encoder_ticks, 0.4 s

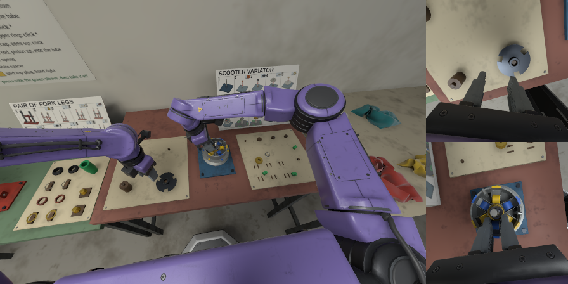R joints 106 12 73 90 57 121 121, 472 -52 119, 1 -38 -93, -100 -2 0, 19. L joints 146 40 30 130 -48 -64 -133, 390 190 101, 2 -1 -100, -51 -86 0, 42. Torso joints 702. Base. Head -9 53. Camera 124 -11 604, 60 -9 -79, -15 -99 0
3250,2187,2877,3073,2702,3427,3430,19,3712,2501,2392,3524,1504,1322,532,42,702,0,0,2048,1950,2647

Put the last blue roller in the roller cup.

3257,2183,2880,3070,2706,3434,3425,15,3708,2500,2397,3524,1504,1321,525,42,702,0,0,2048,1951,2647
